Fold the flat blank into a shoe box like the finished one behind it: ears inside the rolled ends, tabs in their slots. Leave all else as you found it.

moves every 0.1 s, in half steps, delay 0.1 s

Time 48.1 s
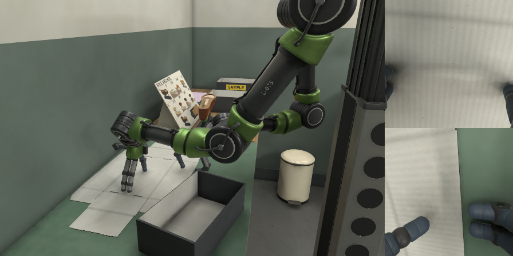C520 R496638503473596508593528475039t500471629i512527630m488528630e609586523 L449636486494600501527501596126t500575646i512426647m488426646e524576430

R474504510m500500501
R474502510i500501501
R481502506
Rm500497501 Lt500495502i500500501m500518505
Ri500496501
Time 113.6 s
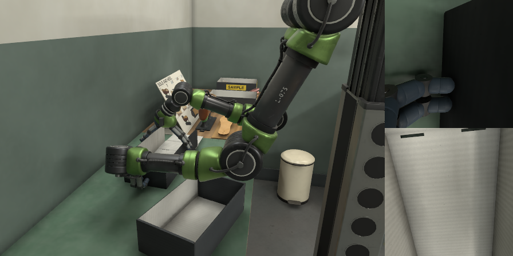C520 R473622525499600500596501471126t500395625i512601629m488600630e573586517 L458634478508587549529451582007t500521627i512497629m488497629e531581417

Rt500501500m500504497
Rt500501501
Rt500501500
Ri500498502
Ri500497502
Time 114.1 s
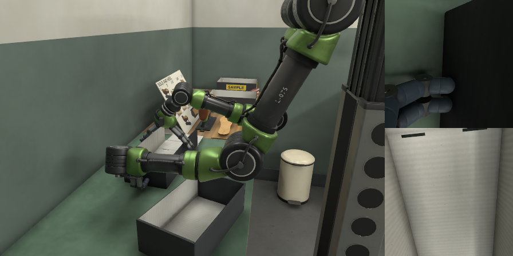C520 R472622525498600501596502471126t500397627i512606626m488604627e573586517 L458634478508587549529451582007t500521627i512497629m488497629e531581417

Rt500499499i500496503
Rt500498498i500496503m500499501 Lt500486493i500510495m500512494
Rt500498498 Lt500488495i500509496m500510496
Ri500498501m500498501 Lt500490496i500507497m500509497
Rm500498502 L503534501t500491497i500506498m500508498
Rm500498501 Lt500493498i500505499m500506498
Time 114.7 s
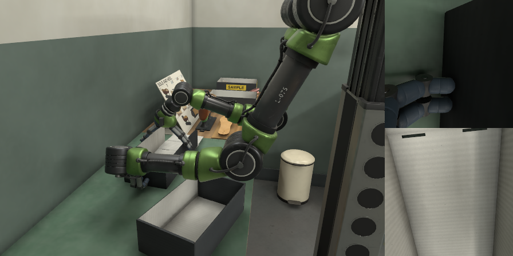C520 R473622525498600501596502471126t500397627i512601629m488603628e573587517 L458634478508587549529451582008t500522627i512497628m488497629e531581417

L503538501507500497500t500495500i500503500m500504500
Rt500499499i500501499 Lt500497501i500502501m500503501
L504540500505500498500t500496500
L504540500
Ri500502499
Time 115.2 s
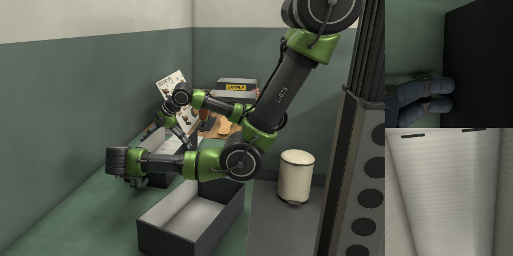C520 R473622525499600500596501471126t500396626i512601630m488600630e573586517 L458634478507587549530451582011t500526629i512497629m488497629e531581417

Ri500502498m500502498
Rm500503498
hold
Rt500501500m500503498
Ri500502498
Rm500499500
Rt500499499i500502498m500498501 L506530499503500497500
L507516501500500496500
Rt500498498i500502498 L505504502m500503500
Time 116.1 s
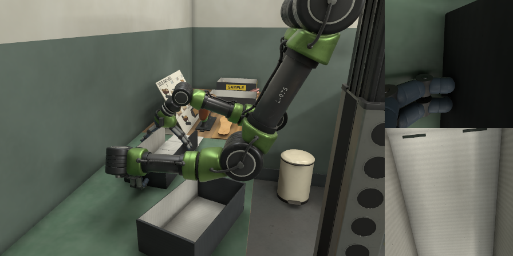C520 R473622525498600501596502470126t500398627i512602629m488602629e574587517 L458634478507587548530452582012t500526628i512497629m488497629e531581417

Rm500501499 L505496502501500497500
L505494502
hold
Li500504498m500505498
Ri500503498 L504498500502502499500
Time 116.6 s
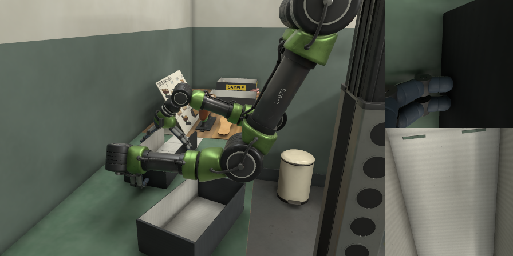C520 R472623526499600500596501471126t500398627i512602629m488602629e574587517 L458633478507588547529453583009t500522629i512496631m488496631e532582417

Rt500498498m500502499 L504498500497500499500
L503498501494500501500i500505496m500506496
Ri500499501 L503498501486498504500
Ri500498501m500498501 L503500503478498505500t500496498i500506496m500507495
Ri500497502 L503502503468498508500
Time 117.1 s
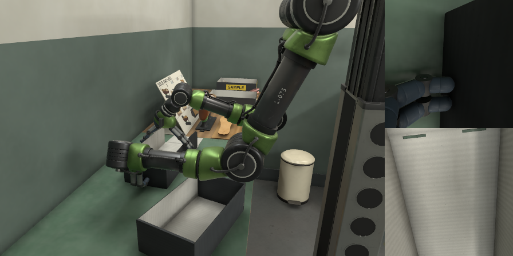C520 R472623525499600500596501471126t500398627i512605626m488605626e574587517 L458633478506590542530458586008t500522629i512497630m488497630e533582417

Rt500497498m500497502 L503504503463498510500t500495498
Ri500499500 L502504505459498512500m500506497
Rt500499499 L502506505455498512500t500495498
L502506505463498510500i500505499m500506497
Rt500502501m500501499 L504506505476498506500t500495498i500505498
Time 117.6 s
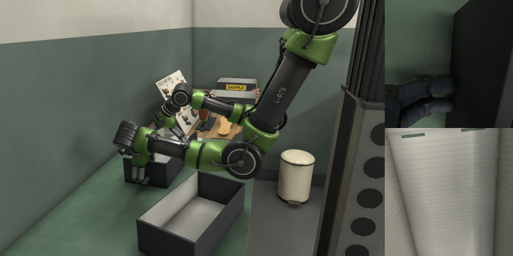C520 R473623525499600500596501471126t500395625i512600630m488601629e574587517 L458634477498599512530489595003t500519627i512498628m488499629e534582421

Ri500503497 L503506503m500507497
Ri500504497 Li500506497m500507496
Rt500499499 Lt500495498
Ri500504497 Lm500508495
Rm500502498 L503508503496500500500t500494498i500506497
L503514503492500501500i500507497
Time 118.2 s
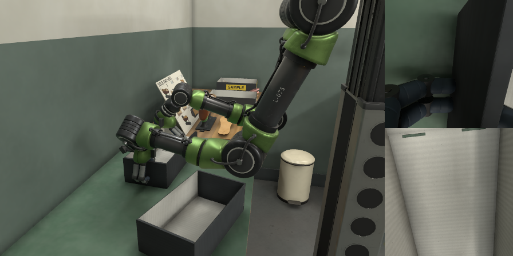C520 R472623525499600500596501471126t500397627i512603628m488601629e574587517 L458634477496600508530493595002t500519627i512499628m488499629e534582422

L503518503490500502500t500493498m500509495
Ri500499501 L503524503490500502500t500493497i500507496
L503528503490500502500i500506497m500507497
Rt500499499m500503498 L503532503t500493497
Ri500499501 L503536503494500501500
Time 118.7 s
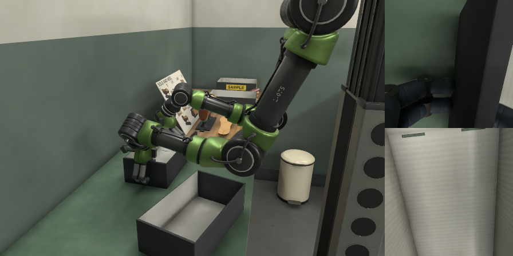C520 R472623525499600500596501471126t500397627i512604628m488602628e574587517 L458635477494600502530500595002t500518625i512499628m488499628e534581423

Rm500502498 L503532503t500494498
Ri500498501 L505528502m500507497
Rm500499501 L505528502497500499500
Ri500498501m500499500
Rt500499499
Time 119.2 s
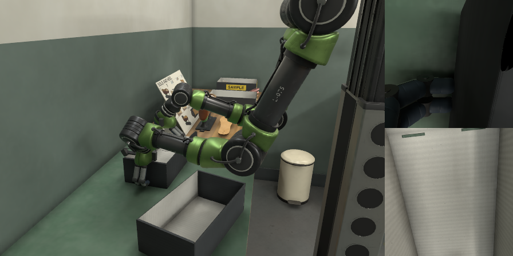C520 R472623525499600500596501471126t500397627i512601630m488603628e574587517 L458638478494600501530501596001t500517625i512498628m488498629e534581424

hold
Ri500502499
Rt500499499m500503498
Ri500502499m500504497
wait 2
Ri500498501 L505510502493500503500
L505502502488500508500
Ri500498501 L505500502487498510500
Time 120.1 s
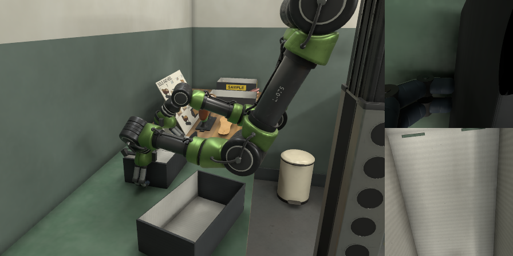C520 R472623525499600500596501471126t500396626i512604628m488603628e574587517 L458638478493600500530502595001t500517625i512498628m488499629e534581424

Rt500500499 L504502500487498510500
Rt500500499 L505506502489498509500
Rt500499499m500499500 L505510502491500509500
L504516500
Ri500501499 L504522500
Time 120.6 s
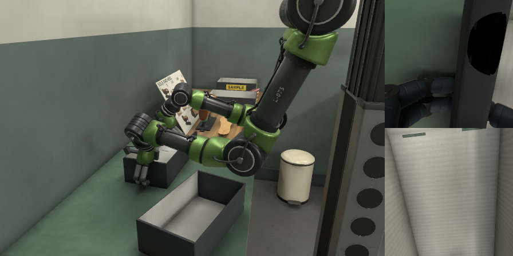C520 R472623525499600500596501471126t500398628i512601629m488602629e574587517 L458637477487599493529510595001t500517625i512499629m488499630e536582424

Rt500498498m500502498 L504528500
L504534500
Ri500502498m500504497 L504536500
L504538500
Rm500504497 L504538500
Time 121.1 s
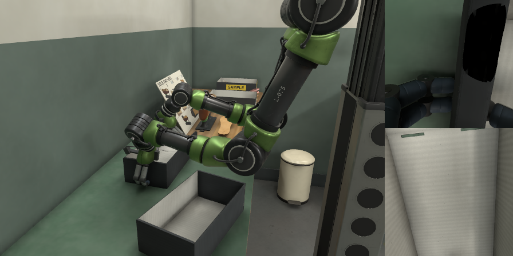C520 R473623525499600500596501471126t500397627i512601629m488601629e574586517 L458638478487599494529510595001t500517625i512499629m488499629e536582424

Ri500503498m500502499
Rm500499501
Ri500502498
Ri500499501m500497502
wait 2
L506526499t500497499i500504498m500504498
Ri500499501 L506518499t500501500i500501500m500501500
Rt500499499m500499500 L506510499i500499500m500499500
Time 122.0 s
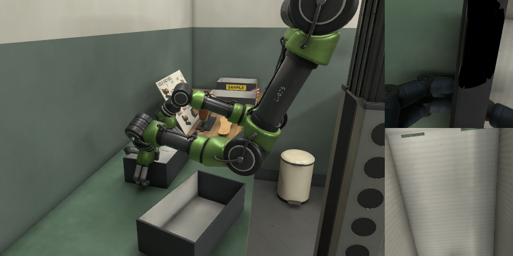C520 R472623525499600500596501470126t500397627i512604628m488602629e574587517 L458638478487599493529510595002t500517625i512498629m488498629e536582424

Ri500498501 L504504500t500503500i500497500m500497500
L504500500t500504500i500496500m500496500
Rm500501499 L504496500t500509501i500487500m500487500
Rm500502498 L504488500t500517512i500479501m500479501
Rm500503497 L504474500500500500500t500523519i500472509m500472509
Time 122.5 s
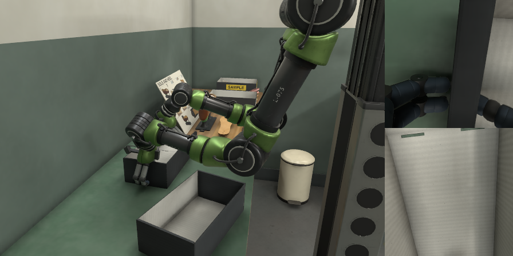C520 R472623525499600500596501471126t500397626i512601630m488600630e574587517 L458637478487599492529511595017t500524626i512490629m488490629e536582424

L505446502507500497500t500517516i500478508m500478508
Rm500504497 L504418505515500493500t500507506i500485506m500485506
Ri500502499 L504402505516502493500t500499498
Rm500504497 L502400505516502491500t500495494
Ri500502499 L503400507512502492500t500496494
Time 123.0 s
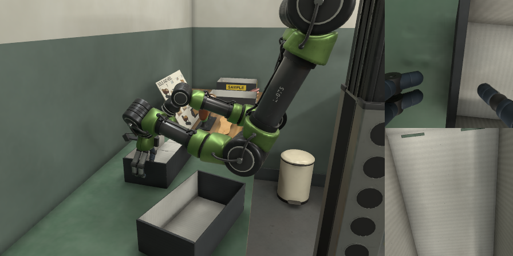C520 R472623525499600500596501470126t500396626i512603628m488603628e574587517 L459621479491600501530502595060t500541641i512463638m488463638e535582424

L504404509510500493500
Ri500499501 L502432505
Rt500501500i500498501m500499501 L503466503
Ri500497501m500498501
Rt500500499i500497501
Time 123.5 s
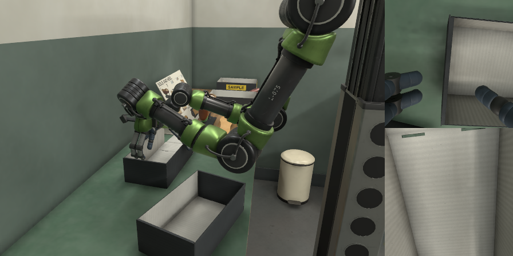C520 R472623525499600500596501471126t500398628i512603628m488604627e574587517 L459608480494600505530497595058t500538637i512463638m488463638e532580425

Rt500497498i500499500m500498501
R503500501t500496497 L503500503t500504506i500496506m500495506
R504482505499500498500i500503498m500501499 L509500520497500499500t500510508i500488508m500488508
R504462509499502498500i500504497m500503498 L516500541t500520507i500482507m500481507
R506446517499506498500t500501501m500503498 L523498555496498500500t500525504i500476504m500476504
R510442526500510500500t500501501 L526498563494498501500t500525501i500476501m500476501
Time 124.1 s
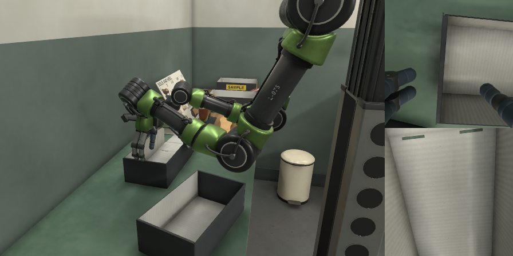C520 R473620526500600500595500470126t500395625i512601629m488601629e573587517 L460608483494600504530498595081t500549644i512451645m488451645e531580426

R515444537500518500500t500501501i500501499 L526498563494498501500
R519450542500524500500t500501501 L526498558494498501500t500509500i500491500m500492500
R514466531502520499500m500499500 L518498540i500497500m500497500
R509482516502512499500 L511500519
L504500505
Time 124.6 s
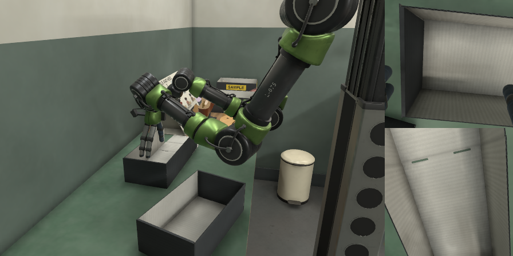C520 R475609533500600500591500459126t500397627i512601629m488603628e571586518 L465608495494600499528502596126t500575646i512426647m488426647e531578432

hold
Rm500503498
hold
hold
hold
L501498497
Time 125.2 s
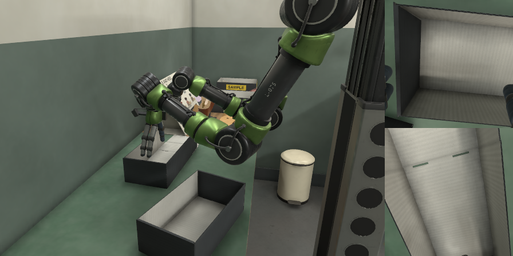C520 R476609534500600500590500457126t500397627i512601629m488603628e571586518 L466608496494600500528502596126t500575646i512426647m488426647e531578432

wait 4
Rt500504503i500497502m500496503
Rt500513510i500488509m500487510
Rt500522515i500479514m500478515
Rt500523515i500477515m500476515
Rt500517510i500483510m500482510
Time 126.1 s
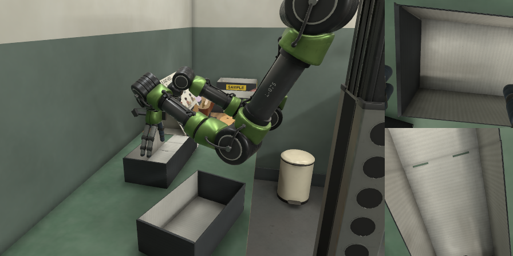C520 R476609534500600500590500457126t500412638i512587639m488588639e571586518 L466608496494600500528502596126t500575646i512426647m488426647e531578432

hold
hold
hold
R500494480476524506500t500504500i500495500m500495500 L507518515497500499500
R501490462454548510500t500512500i500487500m500488500 L512540527
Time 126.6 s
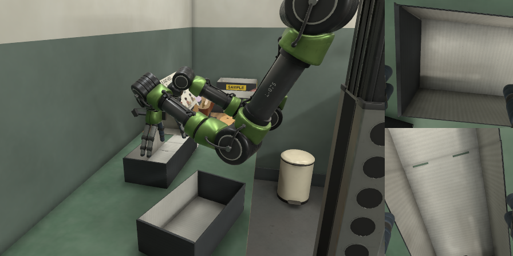C520 R476609534500600500590500457126t500425646i512575647m488574647e571586518 L466608496494600500528502596126t500575646i512426647m488426647e531578432

R497482451435570512500m500489500 L515560533497500497500
R493476450428578511500t500511499i500489499m500489499 L512568526
R487468456425584510500t500511500i500489500m500489500 L508578514
R480464461423588509500t500511500i500488500m500489500 L505584506
R475458474425590508500t500512500i500488500m500488500 L503580503
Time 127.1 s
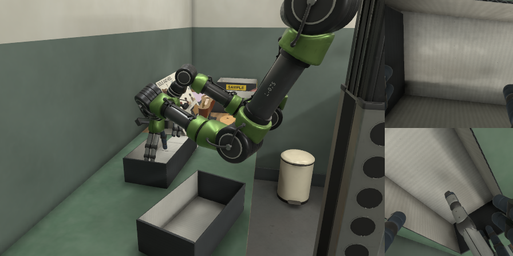C520 R473604523480588458557476422096t500443646i512556647m488556647e572586519 L467622502496600497528504596126t500575646i512426647m488426647e533579434

R480466485443570504500t500511499i500488498m500488498 L503552501
Rt500511494i500488492m500488497 L508528499
R485482500486518502500t500512489i500487487m500487492 L512516497
Rt500513486i500488487m500488486
Rt500512489i500491491m500489488 L502498499
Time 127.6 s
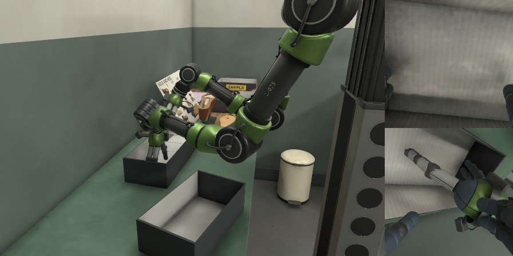C520 R470599520460572444528451417063t500459640i512537639m488540643e574587520 L468631502499600498528502596126t500575646i512426647m488426647e533578434

Rt500504494i500497496m500492492
Rt500503498i500498499m500498498 L502498499499500503500
Rm500499499
R507496515t500504498i500497499m500498499 L502504499
R515492544t500502499i500499499 L500514500
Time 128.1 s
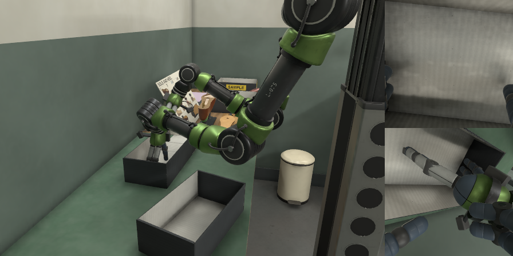C520 R469599520459572443527450418042t500470630i512529631m488529631e573586520 L468631502496600497528504596126t500575646i512426647m488426647e534579433

R515484557492512501500i500499500m500499500 L502524499
R506474548476532500500 L502528499
R492466530456556500500t500499501 L501528497
R480460520440578499500 L501526497
R477462521429592495500 L501522497
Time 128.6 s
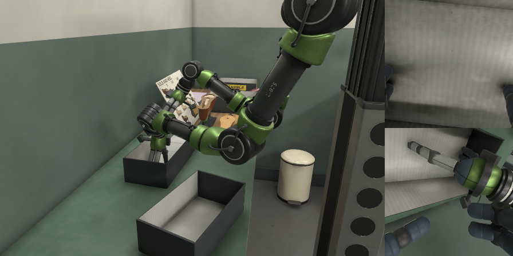C520 R470595529450565442515441421039t500471629i512527631m488528630e574586522 L468635502496600497528504596126t500575646i512426647m488426647e534579433

R476466530424602493500 L501520497498500501500t500499500
R483478545423604489500 L501518493
R491490557423606484500 L497516484
R505504564423606480500 L494516468m500501500
R516514565423606476500 L489516452t500496501
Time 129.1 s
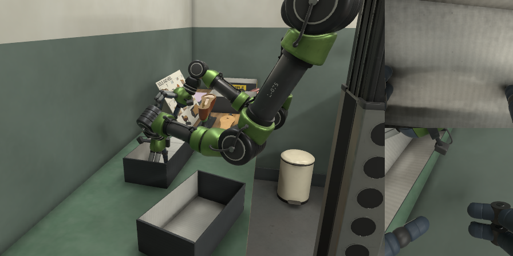C520 R465588537417542464468410471040t500471630i512527631m488528630e577587522 L468636502495600500529501596126t500577644i512426647m488426647e534579433

R531528563426606472500 L484516435
R543538557427606469500 L481514425t500492504
R558550551429606464500 L480514417t500490504
R570558543429604460500 L482514416t500489505m500499500
R582566531430604457500 L482514416t500488505
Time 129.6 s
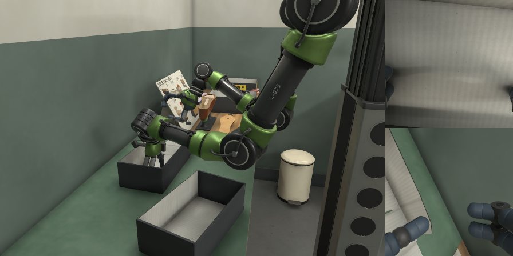C520 R474596553418555512462430560040t500471630i512527631m488528630e583588520 L463636489495600499528503596126t500580643i512426647m488426646e535581427

R593570517430602453500 L482514421t500488506
R603572500431600450500 L484514430t500487506
R609568484431598445500 L488514444t500486506
R609564468435594444500 L495516460
R606556457437588443500 L498516477t500485506
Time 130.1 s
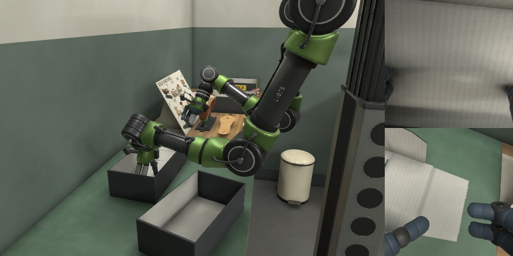C520 R495612555460589522508479598040t500471630i512527631m488528630e589588517 L460636476495600500528502596126t500579644i512425646m488426646e535582422

R585542459451568454500 L501516488t500485506m500500501
R551522472470540472500 L503516492t500484506i500501500
Lt500484506m500501501
R505500496498504496500 Lt500484505
Lt500483505
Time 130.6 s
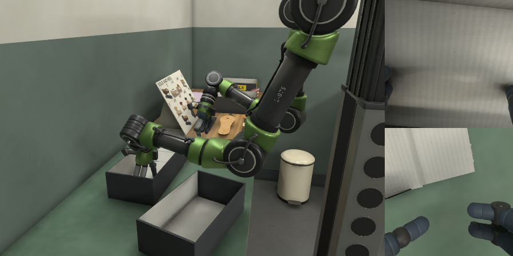C520 R509619549489599506541499591040t500471630i512527631m488528630e591588515 L459636475495600500528501596126t500577645i512425646m488425647e535582422

Lt500483505m500502500
R497518497498494496500 L502516490t500483506i500502501
R491552495493480490500 L503516492m500504501
R477578493492474486500 L502514495
R459582492492478488500 L501514497
